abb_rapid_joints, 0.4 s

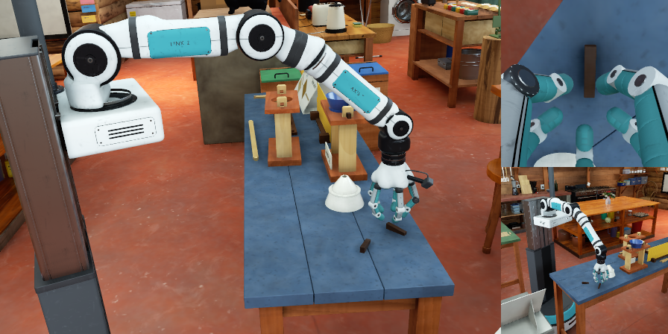R joints 14 82 50 1 47 -161, 726 -166 49, 1 1 -100, -83 55 -1, 45, tips 0 -31 147, 29 -9 147, 18 25 146, -18 25 146, -29 -9 146. Torso joints 887. Base. Camera -11 -1106 713, 32 86 -40, 92 -37 -7
MoveAbsJ [14.2,81.9,50.2,0.9,47.0,-161.3], vmax, fine, tool0;
g_MoveTo 45.3;
Set_thumb [0.0,-30.7,146.9];
Set_index [29.0,-9.1,146.6];
Set_middle [18.2,24.9,146.5];
Set_ring [-17.9,24.7,146.4];
Set_little [-28.8,-9.3,146.3];
Set_torso [886.8];
Set_base [0.0,0.0,0.0];

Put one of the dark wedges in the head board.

MoveAbsJ [14.7,83.2,48.9,0.3,47.6,-161.0], vmax, fine, tool0;
g_MoveTo 45.9;
Set_index [29.4,-9.1,146.7];
Set_middle [18.4,25.2,146.6];
Set_ring [-18.2,25.4,146.7];
Set_little [-29.1,-9.5,146.4];
